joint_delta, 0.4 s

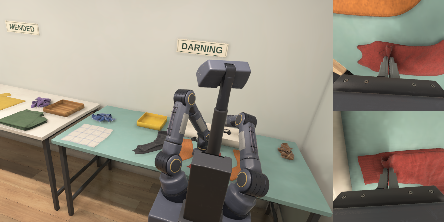R joints -20 65 -2 58 -19 65 108, 598 -16 20, 0 0 -100, -98 -19 0, 4. L joints -34 38 -10 118 -22 36 90, 365 59 20, 0 0 -100, 72 -70 0, 4. Torso joints 455. Base. Camera -789 18 861, 89 23 -40, 28 -96 8

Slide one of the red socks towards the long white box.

R501502500501500498500502 L500501499501499497500501
